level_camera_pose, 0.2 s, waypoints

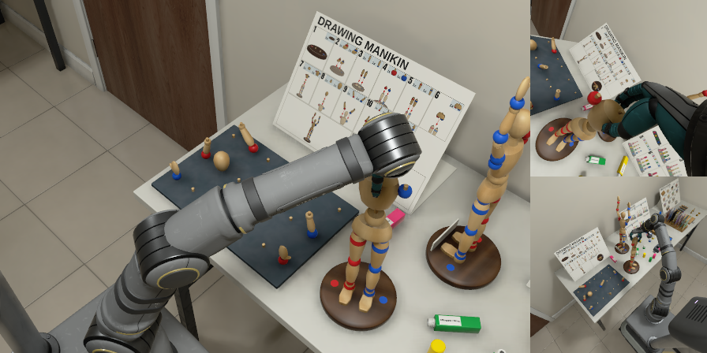R 177 725 619, 0 100 0, 38 0 92, 33, tips 14 16 105, 21 62 105, 6 62 105. Base. Camera 1885, -1 76 65, 100 1 0
R544681405500600500538500592033t500500500i500500500m500500500 B500500500

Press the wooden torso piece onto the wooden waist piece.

R544682404500600500539500592019t502527492i498486497m499487496
